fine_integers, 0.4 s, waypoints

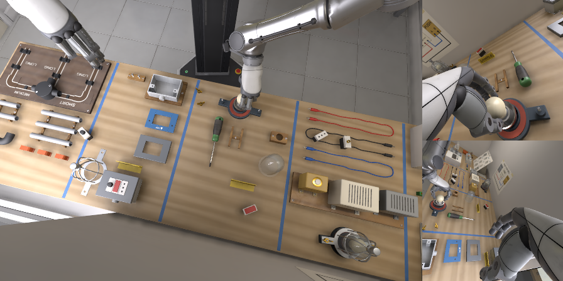R 513 -335 1240, 0 0 -100, 71 71 0, 68, tips 12 9 134, 26 92 135, 7 93 136, -11 44 71. L 490 88 937, -1 0 -100, -100 -5 1, 39, tips 14 -22 134, 26 -78 136, 7 -78 136, -11 -44 67. Base. Camera 865 -52 1675, -27 2 -96, 2 100 2
51281,-33488,124030,12024,29011,5,6775,1175,879,13383,2608,9249,13549,703,9299,13569,-1075,4363,7135,48986,8770,93701,22704,-21681,-116,3930,1392,-2226,13406,2554,-7773,13558,671,-7780,13576,-1081,-4445,6712,0,0,0

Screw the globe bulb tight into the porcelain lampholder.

51257,-33482,124041,12022,29005,-18,6817,1196,806,13381,2607,9264,13549,701,9311,13570,-1077,4328,7057,48990,8776,93758,20040,-24162,-55,3763,1391,-2227,13417,2559,-7773,13563,671,-7771,13558,-1079,-4447,6703,-3,3,1
